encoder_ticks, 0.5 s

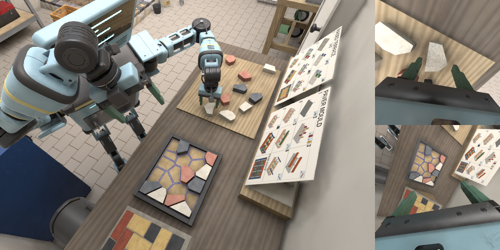R joints 157 8 -77 61 -62 102 -89, 471 12 496, 19 31 -93, 39 85 36, 110. L joints 96 96 -73 132 -91 86 -17, 325 427 63, 0 0 -100, -81 -59 0, 73. Torso joints 411. Base. Camera 819 -101 927, -44 34 -83, 62 78 -1
3837,2142,1173,2737,1345,3208,1030,110,3135,3137,1216,3552,1010,3025,1855,73,411,0,0,2048

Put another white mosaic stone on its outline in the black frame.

3837,2142,1173,2737,1345,3208,1031,110,3113,3135,1199,3550,985,2995,1857,44,411,0,0,2048
